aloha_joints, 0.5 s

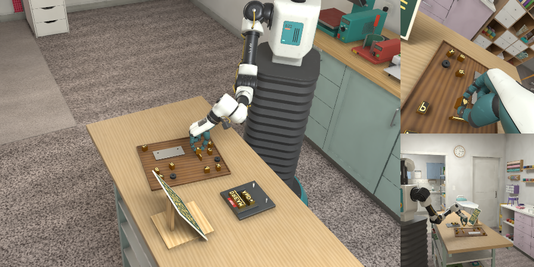R joints 35 -4 69 -37 -87 65, 574 -296 89, 1 0 -100, 40 -92 0, 6, tips 17 32 124, 17 63 126, 6 45 63, -10 43 56, -22 42 51. Torso joints 433. Base. Camera 1891 -14 1204, -77 -16 -61, -24 97 4
[0.604, -0.065, 1.202, -0.646, -1.525, 1.126, 0.07, 0.017, 0.032, 0.124, 0.017, 0.063, 0.126, 0.006, 0.045, 0.063, -0.010, 0.043, 0.056, -0.022, 0.042, 0.051, 0.433, 0.000, 0.000, 0.000]

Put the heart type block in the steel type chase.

[0.597, -0.063, 1.216, -0.644, -1.530, 1.122, 0.00, 0.021, 0.061, 0.113, 0.020, 0.035, 0.114, 0.006, 0.045, 0.063, -0.011, 0.043, 0.056, -0.021, 0.042, 0.051, 0.433, 0.049, 0.027, 0.243]
